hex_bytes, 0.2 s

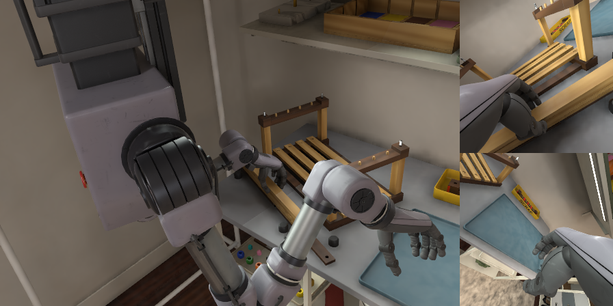R 275 650 583, 21 93 -30, 82 0 57, 52, tips 15 13 125, 24 80 126, 5 80 126, -14 80 122, -35 81 110. L 53 862 1122, 7 100 -6, -91 4 -41, 31, tips 15 -24 124, 23 -70 126, 5 -70 125, -13 -71 121, -33 -72 109. Base. Camera 924, -6 54 84, 99 11 0

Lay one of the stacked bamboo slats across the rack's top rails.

80080080080080080073E800800800800800800800800800800800800800800800804805812800800800E0E8007EB8008027F880180082D80080782980080C839807800800800
